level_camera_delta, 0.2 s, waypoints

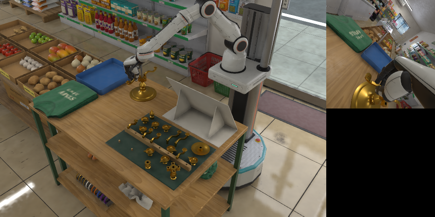R -196 1061 1714, 9 98 19, -74 -6 67, 2, tips 21 54 176, 33 77 178, 8 78 177, -14 61 80, -31 59 72. Base. Camera 2041, -1 61 79, 100 1 0

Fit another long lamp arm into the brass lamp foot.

R499503499503501496498t503524491i498488495m500489495r500500500l501500500 B500500500
